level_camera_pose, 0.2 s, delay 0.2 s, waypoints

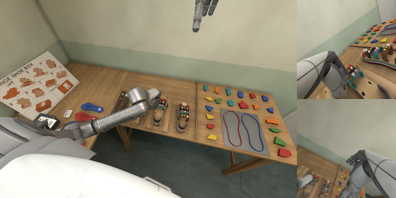R 139 139 399, 0 100 0, 41 0 91, 104, tips 9 -10 133, 25 112 135, 7 113 135, -11 113 131. L 56 659 486, 19 98 8, -60 18 -78, 0, tips 22 -47 87, 19 -49 134, 6 -47 80, -11 -43 71. Base. Head 24 52. Camera 762, 0 79 62, 100 0 0
R535535350500600500541500591104t500500500i500500500m500500500r500500500 L514665372519598508440518422000t500500500i500500500m500500500r500500500 B500500500 E500500

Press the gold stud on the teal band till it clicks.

L513670371518598507440517422000t500499500i499497501m500500499
